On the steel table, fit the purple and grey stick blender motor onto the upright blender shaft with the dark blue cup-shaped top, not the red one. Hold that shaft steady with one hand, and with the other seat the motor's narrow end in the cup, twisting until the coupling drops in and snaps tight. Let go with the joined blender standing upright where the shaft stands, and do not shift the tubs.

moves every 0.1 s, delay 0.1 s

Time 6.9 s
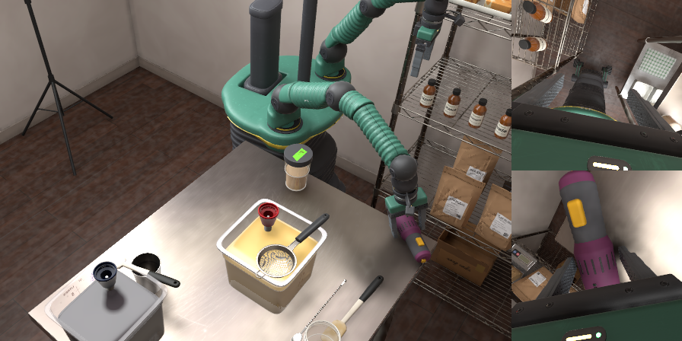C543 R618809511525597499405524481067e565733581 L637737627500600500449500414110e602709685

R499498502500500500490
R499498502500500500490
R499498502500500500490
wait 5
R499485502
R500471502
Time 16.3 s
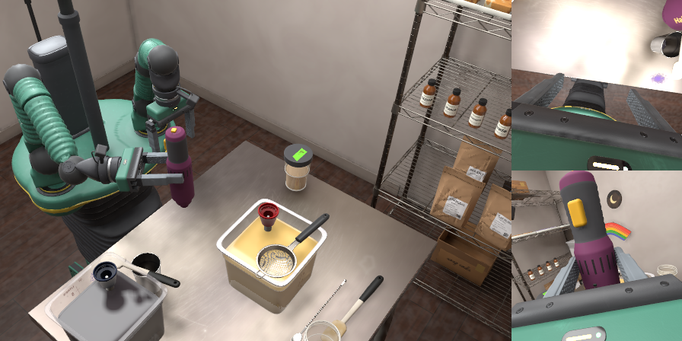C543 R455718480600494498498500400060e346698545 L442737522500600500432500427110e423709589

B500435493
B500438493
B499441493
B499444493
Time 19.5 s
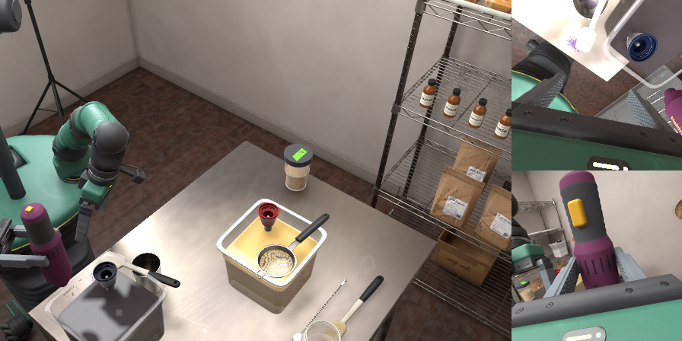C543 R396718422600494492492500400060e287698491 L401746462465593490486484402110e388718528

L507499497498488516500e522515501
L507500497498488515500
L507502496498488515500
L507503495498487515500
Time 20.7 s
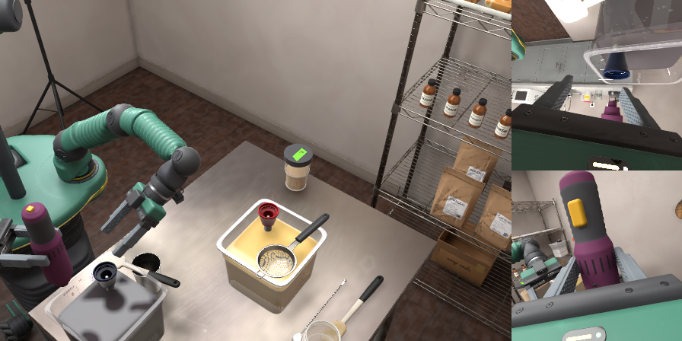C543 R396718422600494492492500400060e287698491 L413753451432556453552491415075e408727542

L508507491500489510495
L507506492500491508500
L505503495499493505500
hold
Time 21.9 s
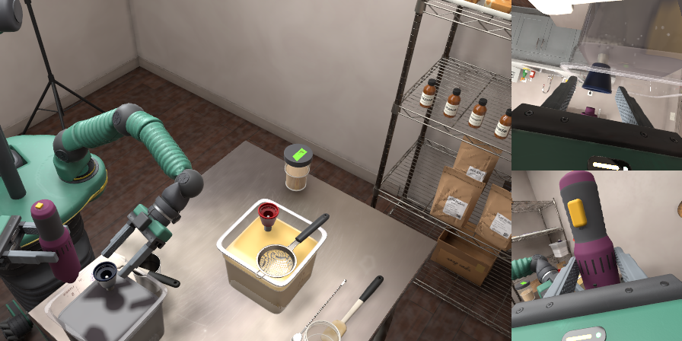C543 R400719426600494492492500400060e288697492 L413764442433547442566500425068e411729545

R513502516 L488510492
R513502516 L489508493
R512502516 L490507494500500500460
R511502514 L494504497500500500460
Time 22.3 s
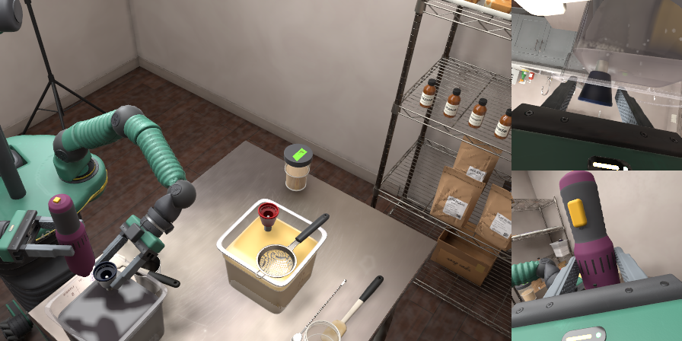C543 R406721432600494492492500400060e289697492 L409768438434547442566500425068e411729543

R510503512 L497500500500500500460
R508502511 L498498501500500499460
R507502510 L498498501500500499490
R505501508 L498498501500500500490
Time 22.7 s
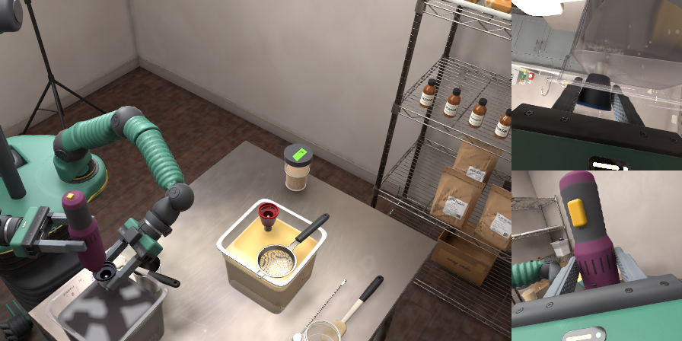C543 R411723436600494492492500400060e290698492 L408769437434547442566500425051e411729543

R504501507 L499498501500500500490
R502499505
hold
hold
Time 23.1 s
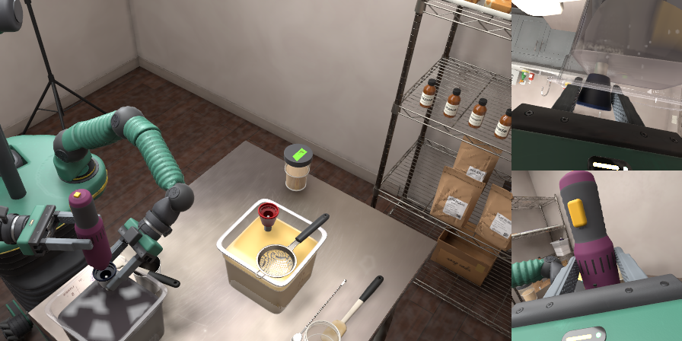C543 R413725438600494492492500400060e290698492 L408769437433547442566500425051e411729542

hold
hold
hold
hold
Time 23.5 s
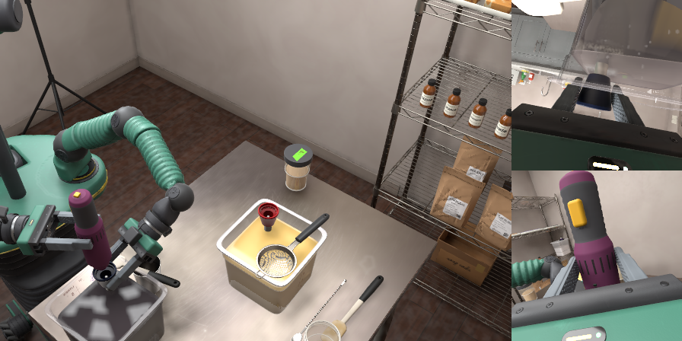C543 R413725438600494492492500400060e290698492 L408769437434548442566500425051e411729542

hold
R497497501 L497497502
L496496502
R497496501 L497496502
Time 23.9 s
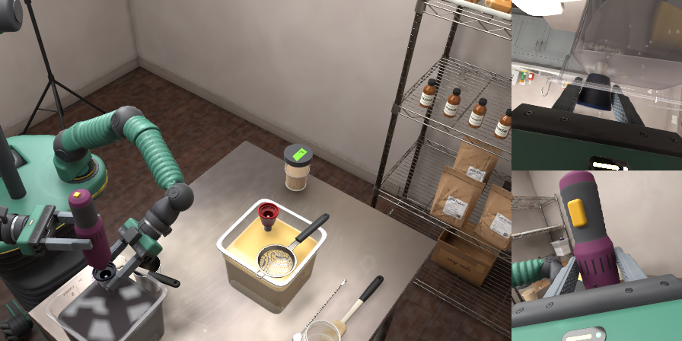C543 R413725438600494492492500400060e290698492 L408769437434548442566500425051e411729543

hold
hold
hold
R499500502
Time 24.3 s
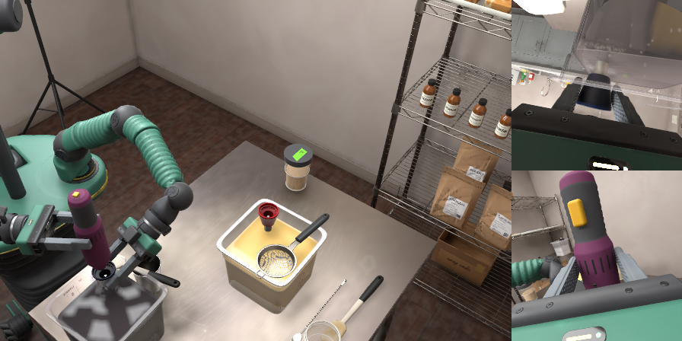C543 R412724438600494492492500400060e290698492 L408769437434548442566500425051e410729543

R499503503
R499507503
R499508502
R499509502
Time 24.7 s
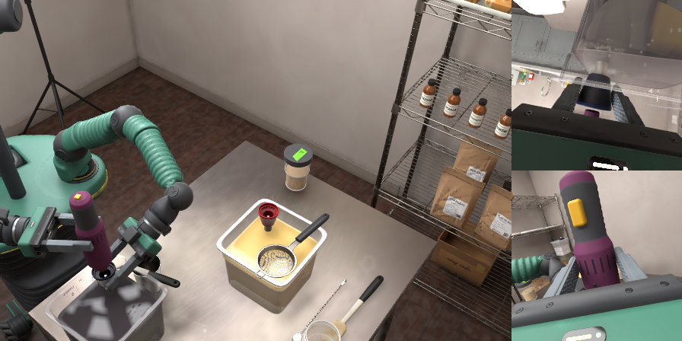C543 R413727439600494492492500400060e290698491 L408769437434548442566500425051e410729543

R498510501
R498510501500498500500
R498509501500495500500
R499506502500491500500
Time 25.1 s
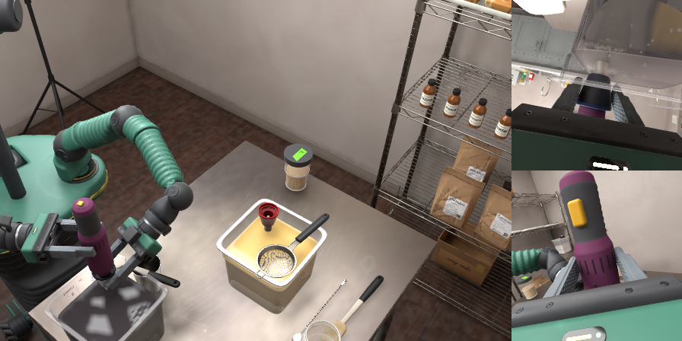C543 R413732439600495494494500400060e292698489 L408769437434548442566500425051e410729543

R499505502500487500500
R498503502500484499500
R498502502500483499500
R498500502500484499500
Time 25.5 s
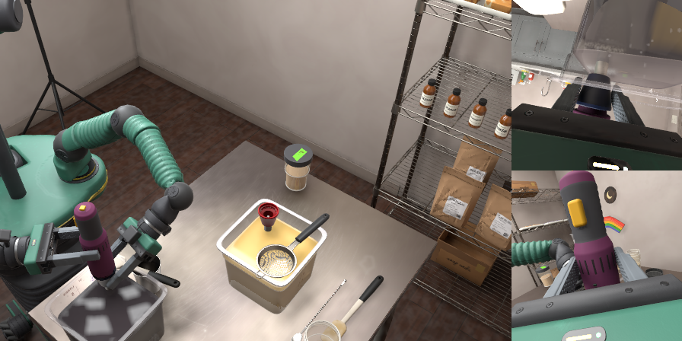C543 R413736440599495514514500401060e295701480 L408769437434548442566500425051e410729543

R498499502500485500500
R498500502500489500500
R498501502500493499500
R498501503
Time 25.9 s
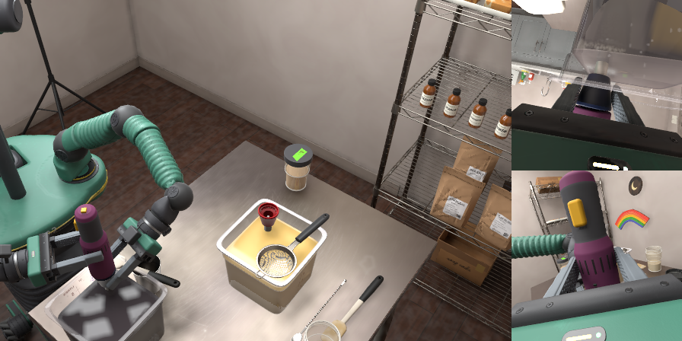C543 R413737440594495533533500406060e299705470 L408769437434548442566500425051e410729543

R498501502
R499501502
R499502502
hold
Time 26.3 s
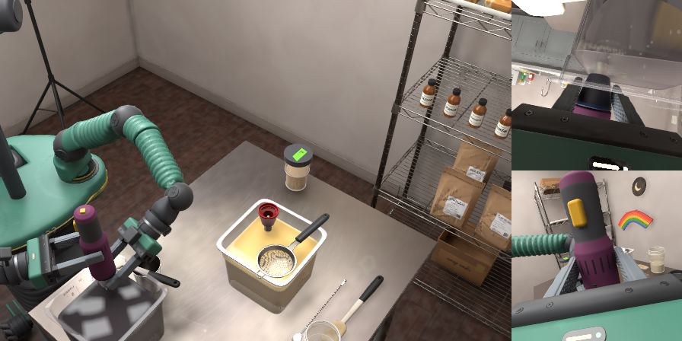C543 R412737440594494534534500406060e299706468 L408769438434548442566500425051e410729543

hold
R499499501
R499497501
R499495501 L498496501
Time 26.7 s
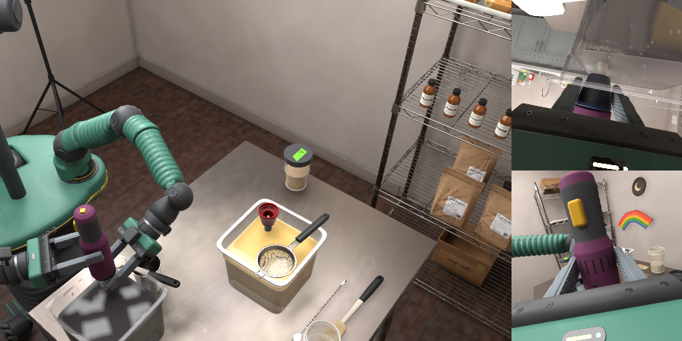C543 R412737440594494534534500406060e299706468 L408769437434548442566500425051e410729543

R499494502
hold
hold
hold
